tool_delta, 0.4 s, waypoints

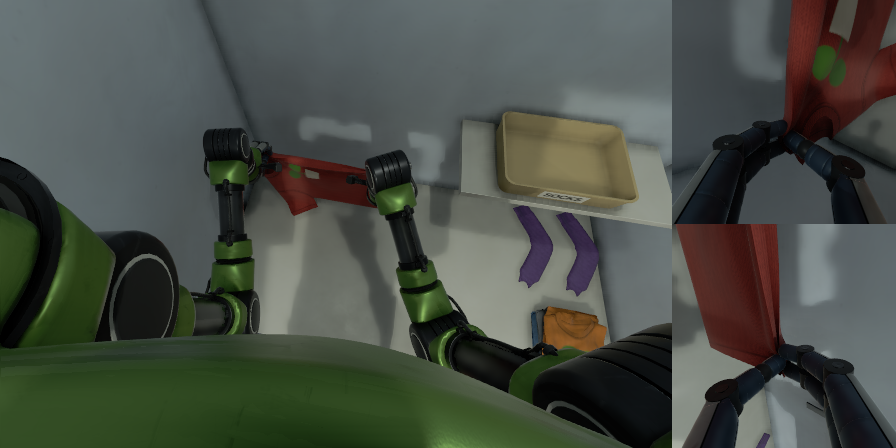R 124 693 451, 14 64 76, 11 -77 63, 0, tips 0 -7 145, 12 3 146, -12 5 147. L -200 693 512, 14 64 76, -12 77 -62, 0, tips 0 8 144, 12 -4 146, -12 -3 146. Base. Camera 967, 0 92 39, 100 0 0

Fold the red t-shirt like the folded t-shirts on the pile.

R491561486490500500500t500528483i500479488m500476486 L509440485510500500500t500473483i500522488m500523487 B500500500
